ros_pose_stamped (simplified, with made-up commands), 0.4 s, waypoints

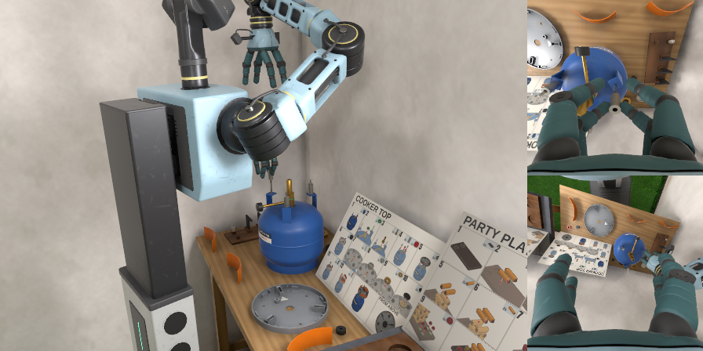R 282 48 1338, 0 0 -100, 0 100 0, 112, tips 19 -66 131, 19 66 131, -19 66 131, -19 -66 131. L 391 226 1016, -1 0 -100, 26 96 0, 26, tips 19 21 131, 19 -21 131, -19 -14 129, -19 14 129. Base. Camera -416 -951 1466, 53 79 -31, 82 -57 -5
right_pose: {position: {x: 0.2817, y: 0.0482, z: 1.3377}, orientation: {x: 0.000, y: -1.000, z: 0.001, w: 0.001}}
right_gripper: {position: 0.1117}
right_thumb: {thumb_x: 0.0186, thumb_y: -0.0658, thumb_z: 0.1312}
right_index: {index_x: 0.0186, index_y: 0.0657, index_z: 0.1312}
right_middle: {middle_x: -0.0186, middle_y: 0.0657, middle_z: 0.1312}
right_ring: {ring_x: -0.0186, ring_y: -0.0657, ring_z: 0.1312}
left_pose: {position: {x: 0.3908, y: 0.2264, z: 1.0161}, orientation: {x: -0.133, y: -0.991, z: 0.001, w: 0.005}}
left_gripper: {position: 0.0262}
left_thumb: {thumb_x: 0.0185, thumb_y: 0.0213, thumb_z: 0.1309}
left_index: {index_x: 0.0186, index_y: -0.0212, index_z: 0.1310}
left_middle: {middle_x: -0.0186, middle_y: -0.0137, middle_z: 0.1288}
left_ring: {ring_x: -0.0186, ring_y: 0.0137, ring_z: 0.1287}
base: {forward: 0.0000, left: 0.0000, turn_left: 0.000}

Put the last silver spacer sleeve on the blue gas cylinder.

right_pose: {position: {x: 0.2817, y: 0.0481, z: 1.3377}, orientation: {x: 0.000, y: -1.000, z: 0.000, w: 0.001}}
left_pose: {position: {x: 0.3908, y: 0.2264, z: 1.0101}, orientation: {x: -0.130, y: -0.992, z: 0.002, w: 0.001}}
left_gripper: {position: 0.0260}
left_thumb: {thumb_x: 0.0185, thumb_y: 0.0203, thumb_z: 0.1309}
left_index: {index_x: 0.0186, index_y: -0.0213, index_z: 0.1310}
left_middle: {middle_x: -0.0186, middle_y: -0.0056, middle_z: 0.1253}
left_ring: {ring_x: -0.0186, ring_y: 0.0056, ring_z: 0.1253}
base: {forward: -0.0002, left: 0.0001, turn_left: 0.000}
